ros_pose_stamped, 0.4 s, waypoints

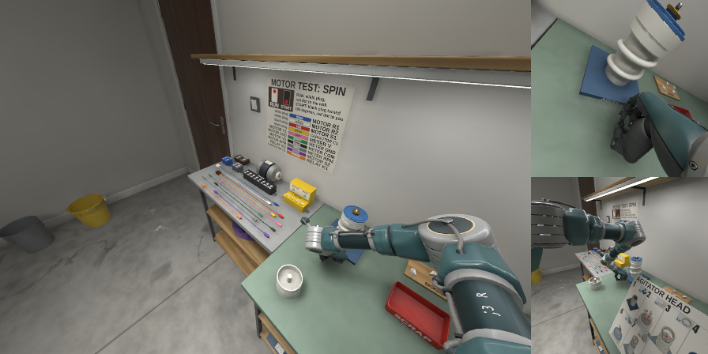R 546 -262 16, 0 -1 -100, 34 -94 1, 4, tips 17 33 106, 19 59 108, 6 45 63, -10 42 56, -22 41 51. Base. Head 0 35. Camera 143 -4 708, 82 0 -58, 0 -100 0
pose: {position: {x: 0.5460, y: -0.2622, z: 0.0159}, orientation: {x: 0.985, y: 0.174, z: 0.001, w: 0.004}}
gripper: {position: 0.0042}
thumb: {thumb_x: 0.0174, thumb_y: 0.0327, thumb_z: 0.1063}
index: {index_x: 0.0190, index_y: 0.0592, index_z: 0.1083}
middle: {middle_x: 0.0064, middle_y: 0.0446, middle_z: 0.0631}
ring: {ring_x: -0.0097, ring_y: 0.0424, ring_z: 0.0564}
little: {little_x: -0.0219, little_y: 0.0413, little_z: 0.0513}
base: {forward: 0.0000, left: 0.0000, turn_left: 0.000}
head: {pan: 0.001, tilt: 0.611}

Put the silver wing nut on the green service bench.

pose: {position: {x: 0.5460, y: -0.2617, z: -0.0046}, orientation: {x: 0.985, y: 0.175, z: 0.002, w: 0.003}}
gripper: {position: 0.0000}
thumb: {thumb_x: 0.0177, thumb_y: 0.0391, thumb_z: 0.1029}
index: {index_x: 0.0192, index_y: 0.0512, index_z: 0.1034}
middle: {middle_x: 0.0064, middle_y: 0.0446, middle_z: 0.0630}
ring: {ring_x: -0.0098, ring_y: 0.0417, ring_z: 0.0565}
little: {little_x: -0.0212, little_y: 0.0405, little_z: 0.0521}
